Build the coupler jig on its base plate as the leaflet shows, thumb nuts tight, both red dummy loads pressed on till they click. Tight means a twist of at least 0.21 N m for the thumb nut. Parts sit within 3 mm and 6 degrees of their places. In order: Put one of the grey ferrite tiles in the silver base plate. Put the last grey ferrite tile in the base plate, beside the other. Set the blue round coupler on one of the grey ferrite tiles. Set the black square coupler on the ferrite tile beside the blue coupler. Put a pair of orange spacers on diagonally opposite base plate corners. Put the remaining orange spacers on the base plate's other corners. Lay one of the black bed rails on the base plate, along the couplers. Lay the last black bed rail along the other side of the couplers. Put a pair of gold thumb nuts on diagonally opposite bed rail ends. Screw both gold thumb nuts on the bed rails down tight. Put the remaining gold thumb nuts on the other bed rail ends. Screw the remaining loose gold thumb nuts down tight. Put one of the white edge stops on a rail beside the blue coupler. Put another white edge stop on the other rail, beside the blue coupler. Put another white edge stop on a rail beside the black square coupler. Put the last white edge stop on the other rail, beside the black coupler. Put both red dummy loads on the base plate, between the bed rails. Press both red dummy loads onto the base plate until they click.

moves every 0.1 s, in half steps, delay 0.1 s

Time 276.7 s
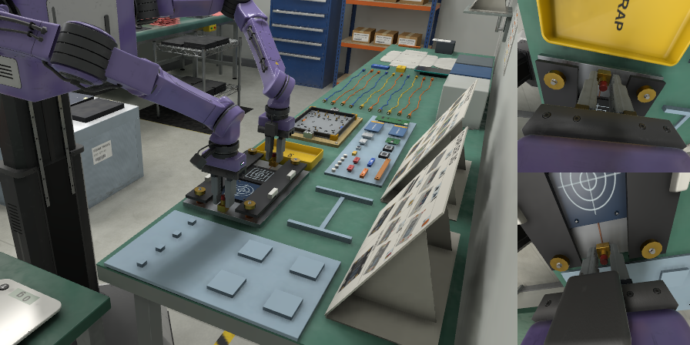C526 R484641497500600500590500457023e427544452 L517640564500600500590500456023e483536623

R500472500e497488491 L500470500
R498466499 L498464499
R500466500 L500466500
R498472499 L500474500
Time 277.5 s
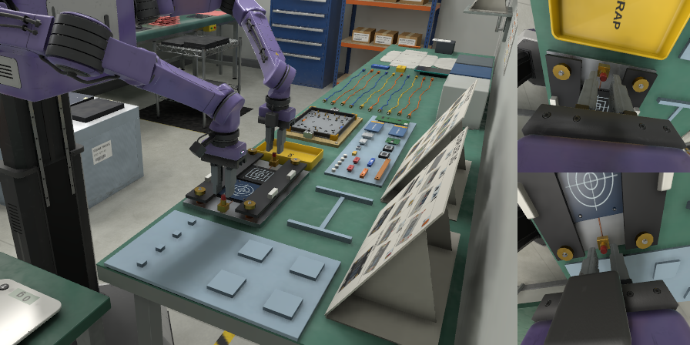C526 R484634497500600500590500457023e426540450 L517634564500600500590500456023e481534626

hold
hold
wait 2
R500504500 L500504500
R500508500 L500508500
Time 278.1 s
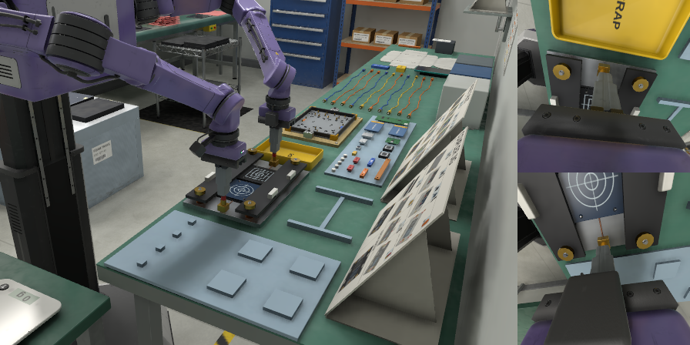C526 R484634497500600500590500457000e426540450 L517633564500600500590500456000e481534626

R500512500 L500512500
R500514500 L500514500
R500514500 L498514499
R501516498 L498516499
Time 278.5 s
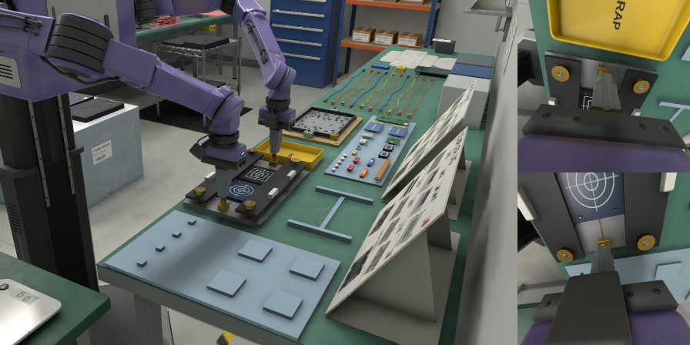C526 R484635497500600500590500457000e426540451 L517635564500600500590500456000e482534625

R501520498 L500518500
R501524498 L500522500
hold
hold
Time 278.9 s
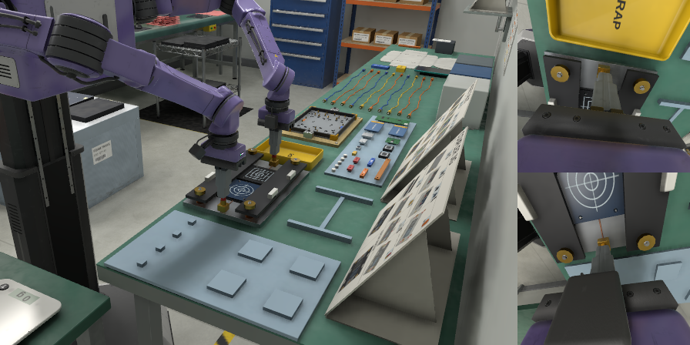C526 R484635497501600500590499456000e426541451 L517635564501600500590499456000e482534624

hold
hold
hold
R501514498 L500512500
R501506498 L500504500
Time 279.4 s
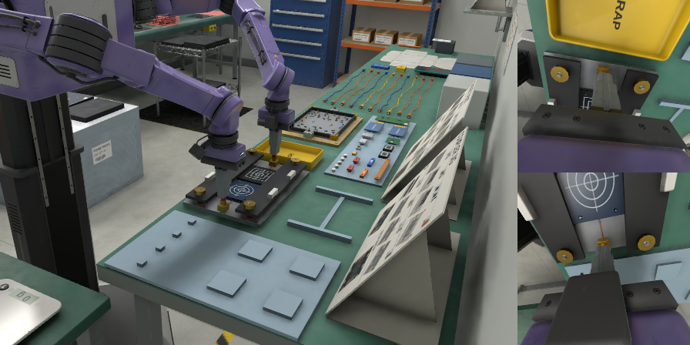C526 R484635497501600500590499456000e426541451 L517635564501600500590499456000e482534624

R501498498 L500496500
R501492498499500502524 L500490500499500502524
R501490498500500500500
hold
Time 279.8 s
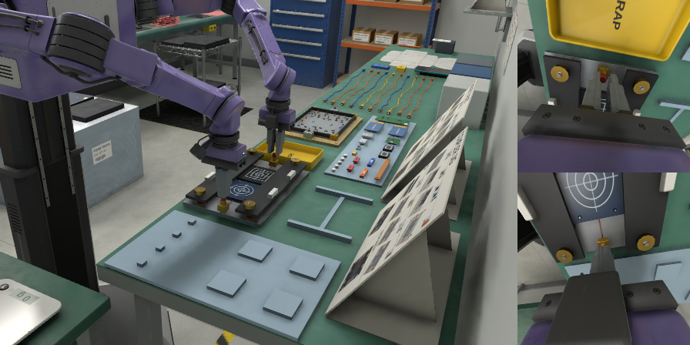C526 R484635497500600500590500457024e426540451 L517635564500600500590500456024e482534625

L497494501
R498500499 L498498499
R500510500e500512500 L500508500
R500518500e498518499 L500518500
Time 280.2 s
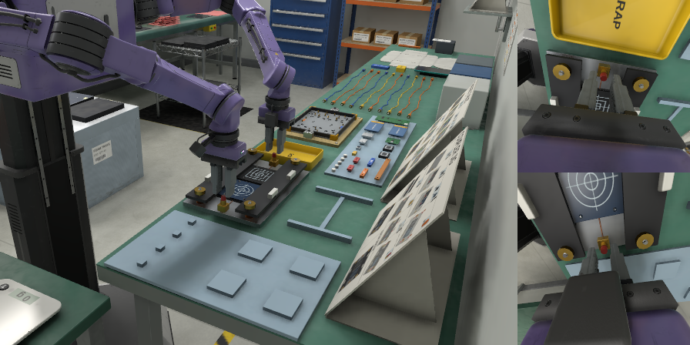C526 R484634497500600500590500457023e426539450 L517634564500600500590500456024e482533626

R500528500 L500528500e507514490
R500530500 L500530500e507516490
R500528500 L500528500
R500522500 L500522500
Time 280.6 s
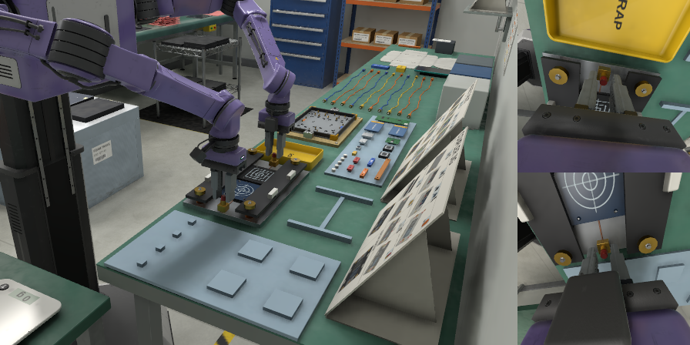C526 R484639497500600500590500457023e426543451 L517638564500600500590500456024e482535624

hold
R500506500
hold
hold
R500500500500500500476 L500500500500500500476
